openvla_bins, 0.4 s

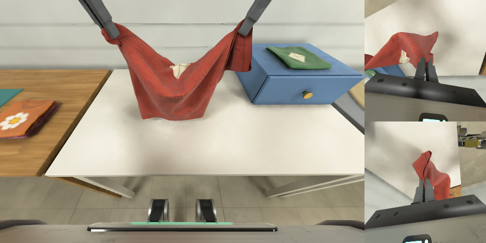R 139 -208 268, -32 52 79, -24 76 -60, 2. L -156 -197 264, 25 50 83, -86 -28 43, 5. Base. Head 0 52. Camera 1216, 0 -62 -78

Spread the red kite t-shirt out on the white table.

135 125 113 128 129 132 1 126 117 116 131 137 133 10 128 128 128 128 128
